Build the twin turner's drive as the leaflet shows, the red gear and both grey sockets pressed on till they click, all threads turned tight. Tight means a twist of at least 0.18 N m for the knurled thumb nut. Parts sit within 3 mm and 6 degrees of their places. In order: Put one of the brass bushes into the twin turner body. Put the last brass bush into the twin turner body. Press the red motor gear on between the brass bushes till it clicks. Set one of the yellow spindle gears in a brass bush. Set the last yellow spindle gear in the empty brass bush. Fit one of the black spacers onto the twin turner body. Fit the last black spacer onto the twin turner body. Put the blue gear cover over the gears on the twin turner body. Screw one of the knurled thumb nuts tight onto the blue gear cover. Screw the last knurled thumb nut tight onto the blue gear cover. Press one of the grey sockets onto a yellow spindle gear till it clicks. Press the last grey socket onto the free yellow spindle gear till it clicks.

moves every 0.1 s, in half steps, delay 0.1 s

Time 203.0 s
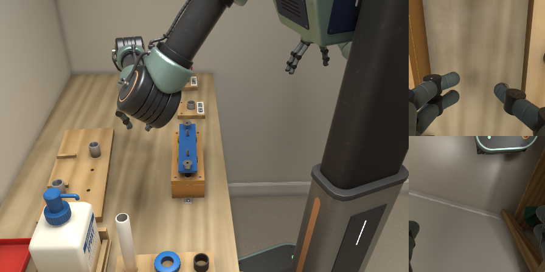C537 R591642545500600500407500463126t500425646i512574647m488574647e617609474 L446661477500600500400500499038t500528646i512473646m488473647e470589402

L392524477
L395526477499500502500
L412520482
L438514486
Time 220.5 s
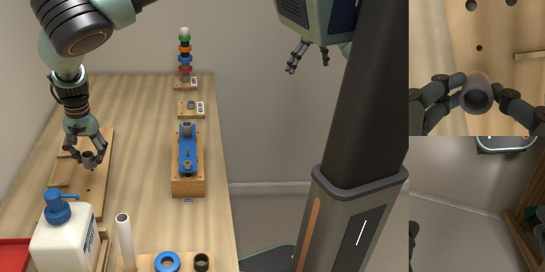C537 R591642545500600500407500463126t500425646i512574647m488574647e617609474 L425663443500600500400500506024t500522645i512481647m488481646e449550391

L594474556
L594474551501500498500
L596474545
L602474539
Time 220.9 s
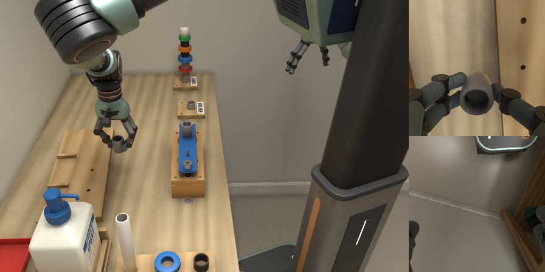C537 R591642545500600500407500463126t500425646i512574647m488574647e617609474 L444658454501600500400501506024t500522645i512481646m488481646e451552390

L605474529
L607476514500498497500
L607480493
L606484476
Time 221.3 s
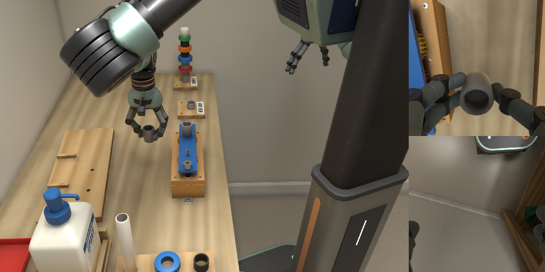C537 R591642545500600500407500463126t500425646i512574647m488574647e617609474 L468653458502600500400502505024t500522645i512481646m488481646e462566384

L601488464
L592492459
L577500464
L555510474
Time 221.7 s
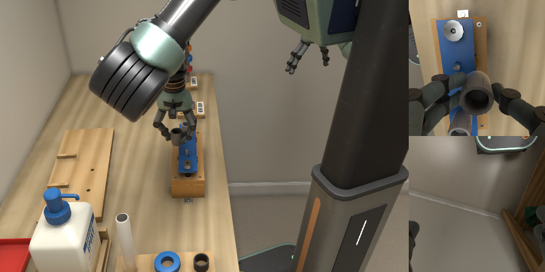C537 R591642545500600500407500463126t500425646i512574647m488574647e617609474 L486651450502600500400502505024t500522645i512481646m488481646e476572374

L530510487
L514504493
hold
hold
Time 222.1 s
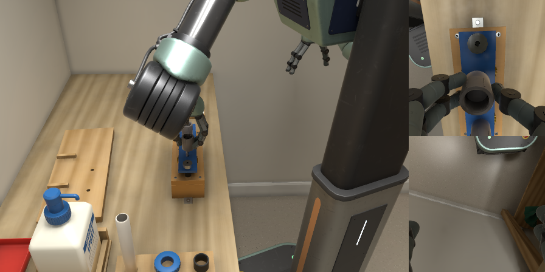C537 R592642545500600500407500463126t500425646i512574647m488574647e617609474 L490653448502600500400502505024t500522645i512481646m488481646e483576372

hold
hold
L501500498t500488496i500510497m500508497
L500502497503500500500t500487496i500511497m500509497
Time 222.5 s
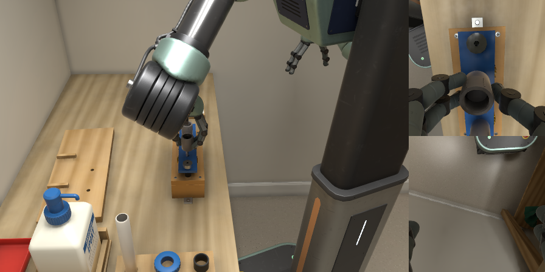C537 R591642545500600500407500463126t500425646i512574647m488574647e617609474 L490653448502600500400503505024t500522645i512481646m488481646e483575372

L500506497
L500506497
L500504500
L503502500
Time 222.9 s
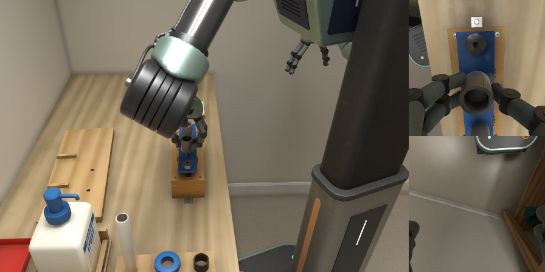C537 R591642545500600500407500463126t500425646i512574647m488574647e617609474 L489654448503600501400503505024t500522645i512481647m488482646e483575371

L503504500
L503506500
L503506500
L503508500
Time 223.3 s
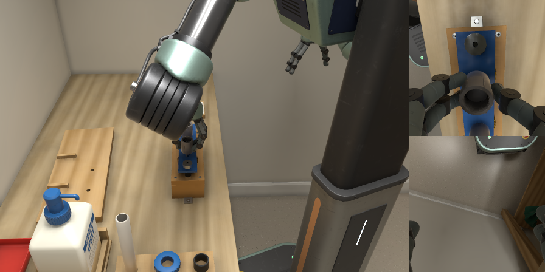C537 R591642545500600500407500463126t500425646i512574647m488574647e617609474 L489655448503600501400503505024t500522645i512481647m488482646e484576371

L501508498
L501508498
L501506498
L503506500
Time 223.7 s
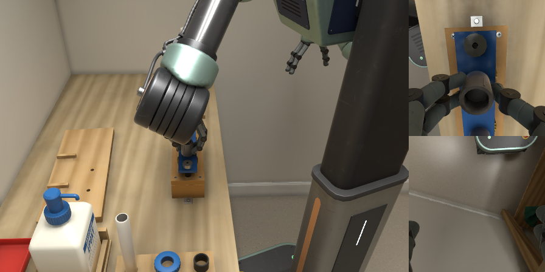C537 R591642545500600500407500463126t500425646i512574647m488574647e617609474 L489657448503600501400503505024t500522645i512481647m488482646e487578371

L503506500
L501504498
hold
hold
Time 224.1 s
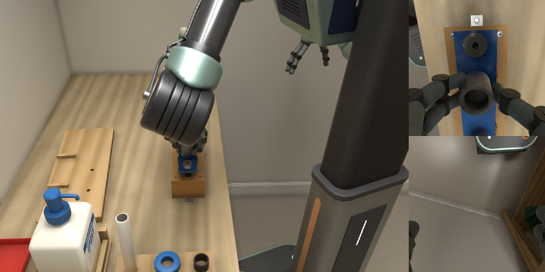C537 R592642545500600500407500463126t500425646i512574647m488574647e617609474 L489658448503600501400503505024t500522645i512481647m488482646e489579371

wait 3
L501500498
hold
hold
L501502498t500483494i500515495m500513496
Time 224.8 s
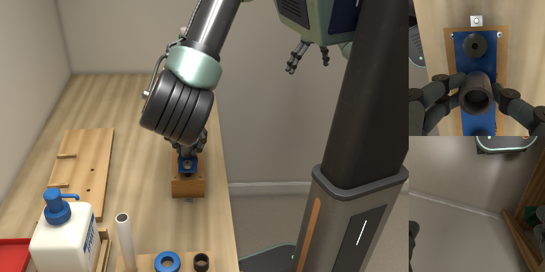C537 R591642545500600500407500463126t500425646i512574647m488574647e617609474 L489659448503600501400503505024t500522645i512481647m488482646e489579371

L501508498t500475489i500521491m500519492
L501512498t500471486i500524489m500522490
L501514498t500468483i500527488m500524489
L500514497t500465481i500529487m500526488
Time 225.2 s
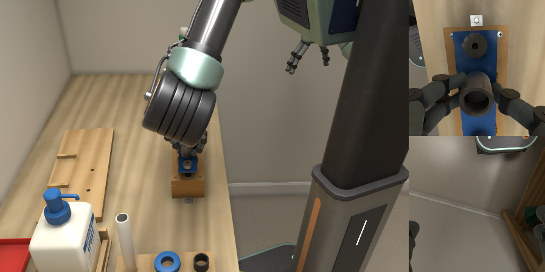C537 R592642545500600500407500463126t500425646i512574647m488574647e617609474 L489659448502600501400502505022t500521645i512482646m488483645e490579371

L500514497t500464480m500527488
Lt500465480
hold
hold
L500514497
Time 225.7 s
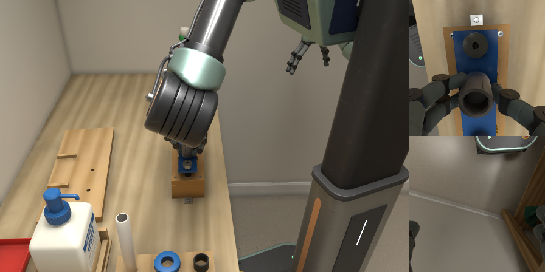C537 R592642545500600500407500463126t500425646i512574647m488574647e617609474 L489659448502600501400502505021t500520644i512482646m488483645e490580372

L500518497
L500520497
L498522496
hold
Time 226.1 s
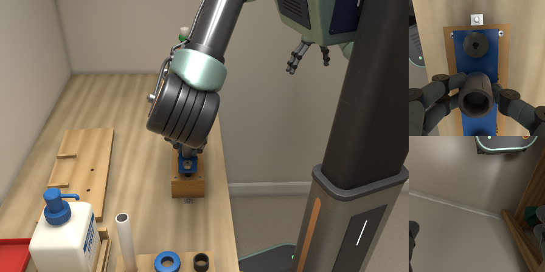C537 R592642545500600500407500463126t500425646i512574647m488574647e617609474 L490660449502600501400502506021t500520644i512482646m488483645e491580372

hold
L498512496
L498502496
L500496497
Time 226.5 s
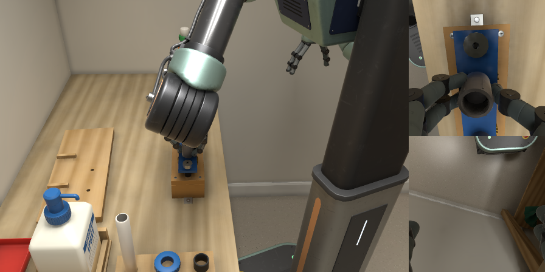C537 R592643545500600500407500463126t500425646i512574647m488574647e617609474 L489659448503600501400503505021t500520644i512482646m488482645e490580372

L500492497
hold
L501494498t500470486i500526489m500524490
Lt500475490i500522491m500520492
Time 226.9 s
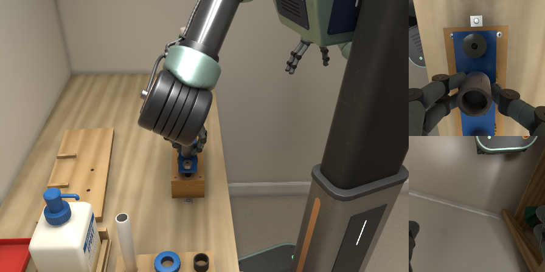C537 R591642545500600500407500463126t500425646i512574647m488574647e617609474 L489658448503600501400503505021t500520644i512481646m488482646e489579371

hold
Lt500475489
Lt500480492i500517494m500515494
Lt500493498i500506499m500505499
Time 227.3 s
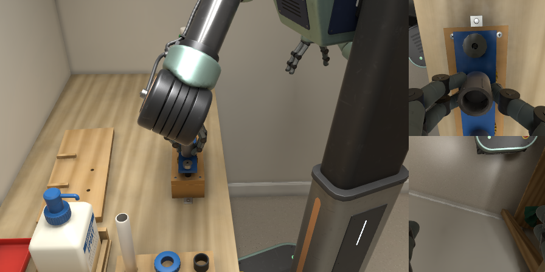C537 R591642545500600500407500463126t500425646i512574647m488574647e617609474 L489658448503600501400503505022t500521644i512481646m488482646e488578371

Lt500501500i500499500m500499500
Lt500502500i500498500m500498500
Lt500503499i500497499m500497499
Lt500503500i500497500m500497500
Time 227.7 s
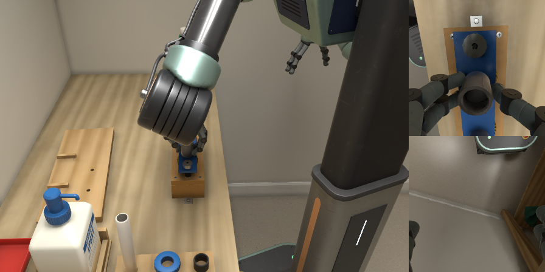C537 R591642545500600500407500463126t500425646i512574647m488574647e617609474 L489658448503600501400503505027t500523645i512479647m488480646e488578371

Lt500502500i500497500
Lm500497500
L501496498i500497500m500497500
L501478498
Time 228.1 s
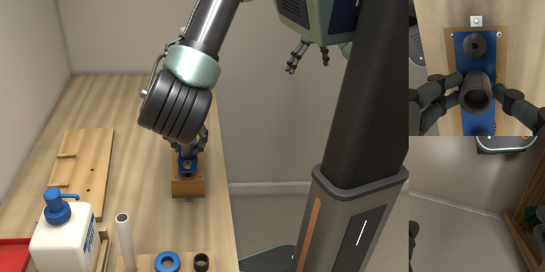C537 R591642545500600500407500463126t500425646i512574647m488574647e617609474 L489658448503600501400503505032t500525645i512476647m488477646e488578371

L501460498t500501501
L502456501500500503500
L500464503499500507500
L502476501t500501500m500499500
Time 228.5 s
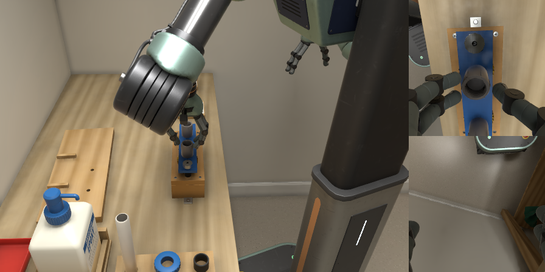C537 R591642545500600500407500463126t500425646i512574647m488574647e617609474 L489651448501600501400501505035t500526645i512474647m488475646e480573372

hold
hold
hold
Lt500496500i500505500m500503500
Lt500488500i500513500m500511500
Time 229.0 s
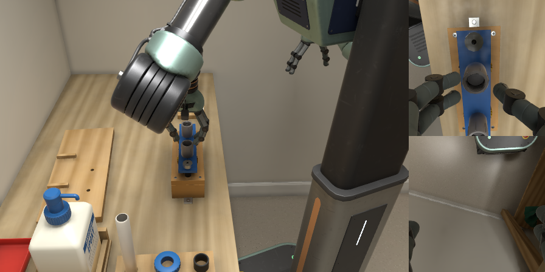C537 R592642545500600500407500463126t500425646i512574647m488574647e617609474 L489649449499600500400499505036t500527645i512474647m488474646e480573372

hold
Lt500488500i500511499m500511500
Lt500495500m500504500
Lt500496500i500504500m500504500
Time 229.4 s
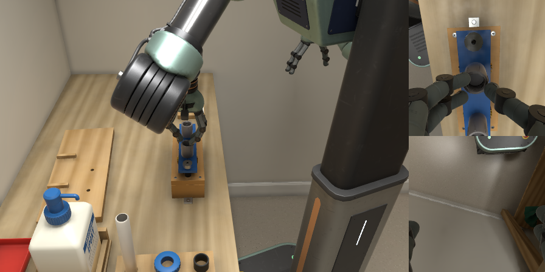C537 R591642545500600500407500463126t500425646i512574647m488574647e617609474 L489649449500600500400500505014t500516645i512486647m488484646e480573372

Li500502500m500501500
Lt500492497i500506498m500506498
Lt500498499i500502499m500501499
Lt500492497i500506498m500506498
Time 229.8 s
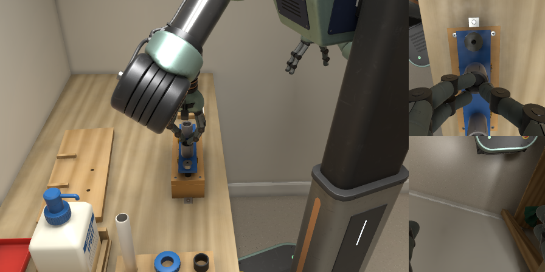C537 R591642545500600500407500463126t500425646i512574647m488574647e617609474 L489649449500600500400500505002t500509644i512491646m488489646e480573372

Lt500503501i500497501m500500501
Li500497501
Lt500505502
L501500498i500498501
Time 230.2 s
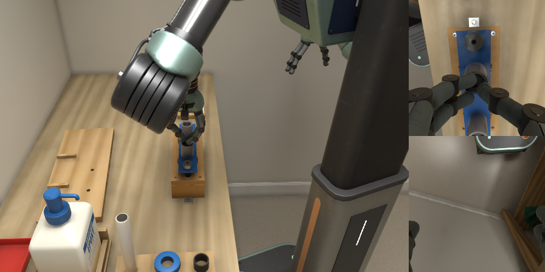C537 R591642545500600500407500463126t500425646i512574647m488574647e617609474 L489649449500600500400500505004t500510645i512490646m488490646e480573372

L501504498
L501510498
L503512500
L501516498
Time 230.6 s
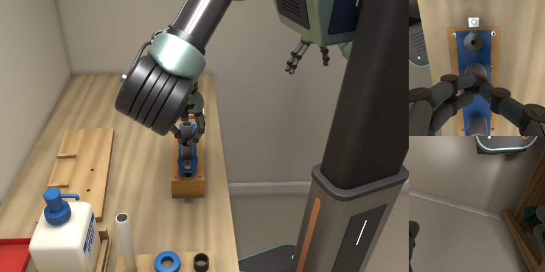C537 R592642545500600500407500463126t500425646i512574647m488574647e617609474 L489650449499600500400499505005t500512645i512490646m488490646e482574372

L501520498
L500522497
L500524497t500494498i500503499m500503499
Lt500487495i500507498m500507498
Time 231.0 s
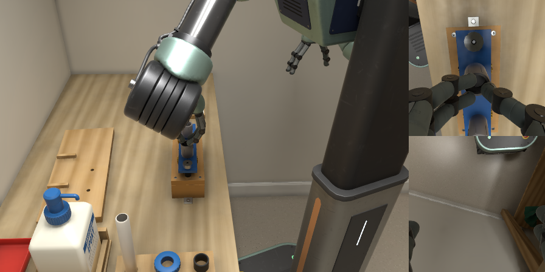C537 R592642545500600500407500463126t500425646i512574647m488574647e617609474 L489651449498600501400498506004t500513645i512492645m488492645e483575371

L498522496t500482491i500511495m500511495
L498522496t500486494i500509497
Lt500506503i500491505m500491505
Lt500507504i500488507m500488507
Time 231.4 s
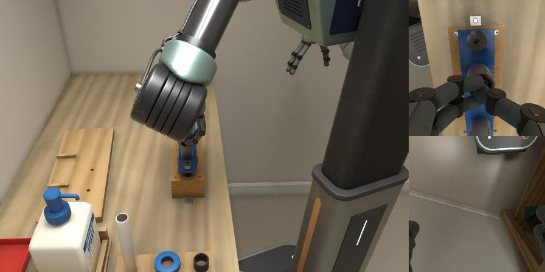C537 R592642545500600500407500463126t500425646i512574647m488574647e617609474 L490652449499600501400499505000t500505642i512499641m488499641e486577371

Li500486508m500487508
Lt500504502i500485508m500485508
L493516496t500510502i500478508m500479508
L493510496t500521502i500466507m500467507
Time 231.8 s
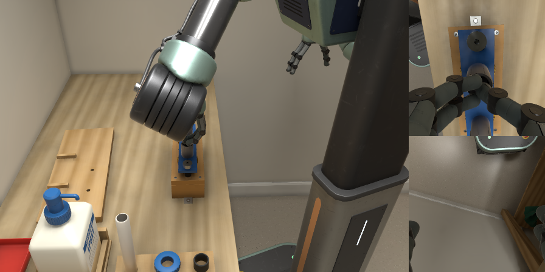C537 R592642545500600500407500463126t500425646i512574647m488574647e617609474 L490652449499600501400499506000t500507644i512497642m488497643e485576371

L494504495t500527502i500460506m500461506
L495498496t500530502i500459504m500459504
L498496496t500516501i500466502m500466502
L504492498t500499500i500494499m500496499
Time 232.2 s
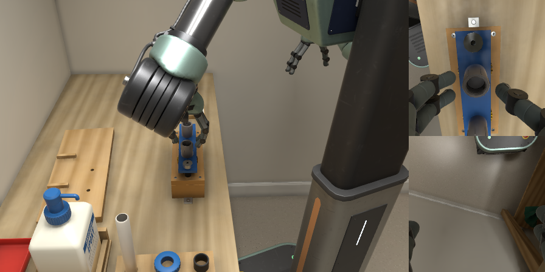C537 R591643545500600500407500463126t500425646i512574647m488574647e617609474 L489651448500600500400500505054t500533645i512462648m488462649e482574371

L507492498500500500500t500493501i500513499m500514499
Lt500493500i500519499m500519499
L504500498t500496500i500514499
L503510500m500507499
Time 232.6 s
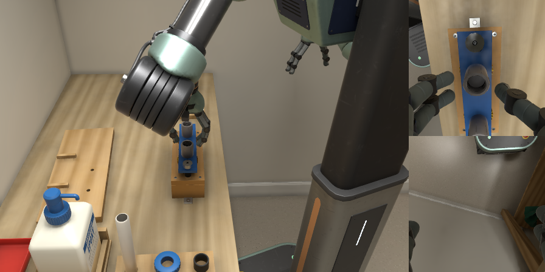C537 R592642545500600500407500463126t500425646i512574647m488574647e617609474 L489650448500600500400500505040t500528646i512471647m488471647e481574371

L503522500
L501528498
L501526498i500501500
L500514500500500500500
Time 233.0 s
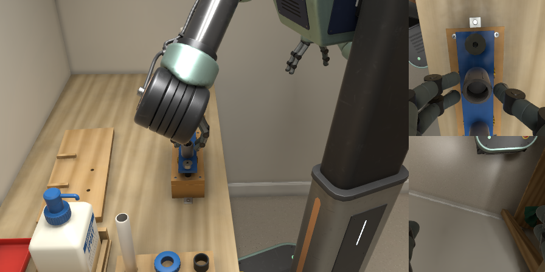C537 R591642545500600500407500463126t500425646i512574647m488574647e617609474 L489655448500600500400500505037t500527646i512473647m488474647e489578371

hold
hold
hold
Lt500496500i500504500m500504500
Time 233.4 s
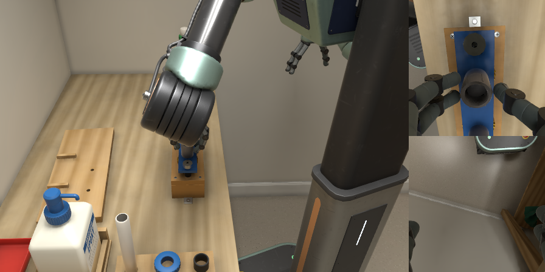C537 R591642545500600500407500463126t500425646i512574647m488574647e617609474 L489656448500600500400500505036t500527646i512474647m488474647e489579371

Lt500495500i500505500m500505500
Lt500495500i500505500m500505500
Lt500495500i500505500m500505500
Lt500499500i500505500m500505500
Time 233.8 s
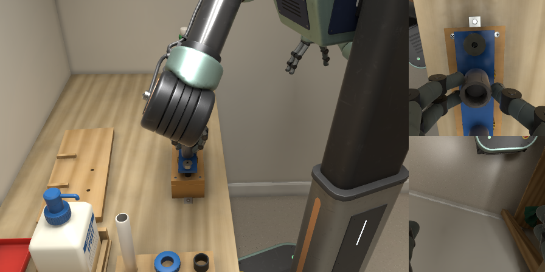C537 R592642545500600500407500463126t500425646i512574647m488574647e617609474 L489656448500600500400500505028t500523646i512478647m488478647e489579371

Li500501500m500501500
Lt500491497i500506498m500506498
Lt500482493i500511496m500511496
Lt500477490i500516494m500516494
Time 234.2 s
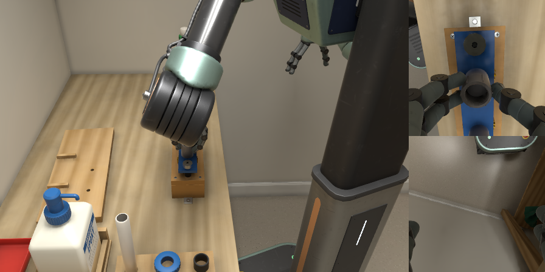C537 R591642545500600500407500463126t500425646i512574647m488574647e617609474 L489656448500600500400500505025t500522646i512480647m488480647e489579371

L503494500
L503490500i500517494m500517494
Lt500480492
hold
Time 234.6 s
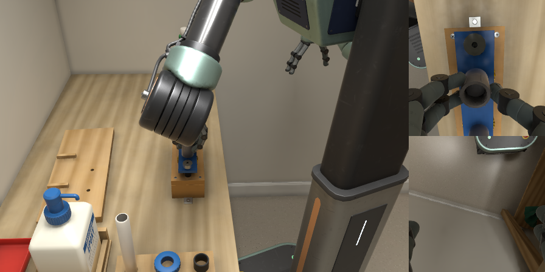C537 R591642545500600500407500463126t500425646i512574647m488574647e617609474 L489656448500600500400500505023t500520645i512480647m488481647e489579371

hold
hold
L503498500
hold
hold
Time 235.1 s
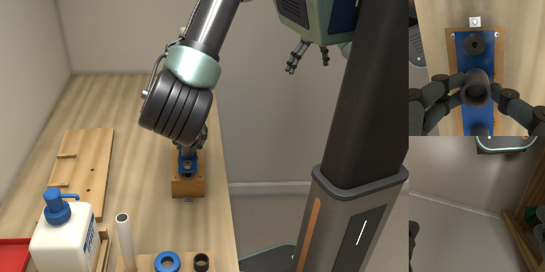C537 R591642545500600500407500463126t500425646i512574647m488574647e617609474 L489656448500600500400500505023t500521645i512481646m488481646e489579371

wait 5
Lt500485494i500511496m500511496
Lt500496499i500503499m500503499
Lt500501500i500499500m500499500
Lt500502500i500498500m500498500
Lt500503500i500497500m500497500
L501500498t500504500i500495500m500495500
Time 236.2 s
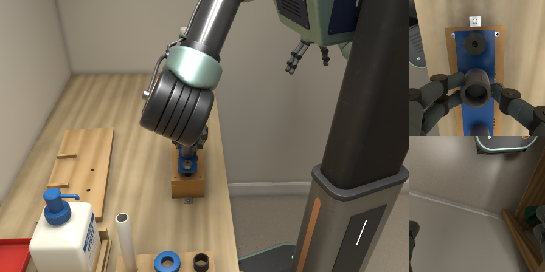C537 R591642545500600500407500463126t500425646i512574647m488574647e617609474 L489655448500600500400500505028t500523645i512479647m488479647e489579371

Lt500513500i500487500m500487500
Lt500510500i500489500
hold
hold
